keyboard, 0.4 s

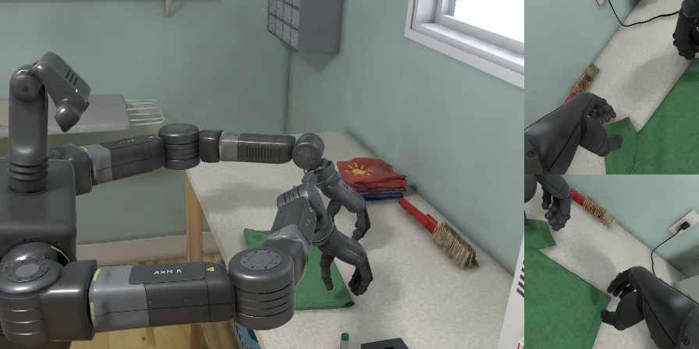R 189 730 1113, -2 100 2, 99 1 14, 34, tips 15 22 125, 21 71 125, 4 71 125, -12 72 122, -28 74 109. L 219 731 1322, -2 100 0, -98 -2 21, 34, tips 15 -22 124, 21 -71 126, 4 -72 125, -12 -72 122, -28 -73 109. Base. Camera 1638, 1 40 92, 100 -3 0

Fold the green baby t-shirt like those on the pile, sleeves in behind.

R> d6 f3 w1 k1 l1 L> d7 f2 w2 l1
